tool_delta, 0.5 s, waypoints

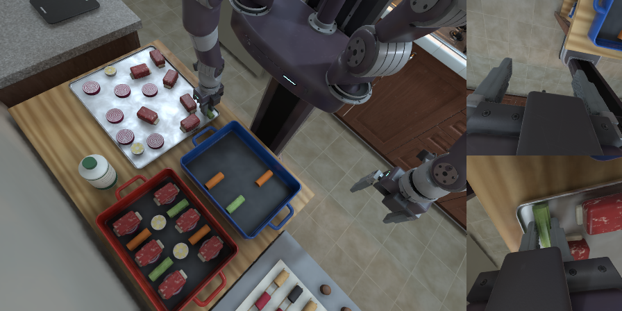R 18 752 531, 1 100 0, -76 1 -65, 21. L 439 543 148, 0 100 0, -69 0 72, 94. Base. Camera 774, 14 90 42, 99 -15 0

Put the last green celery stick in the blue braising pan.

R516500436499499506497 L500500500 B500500500
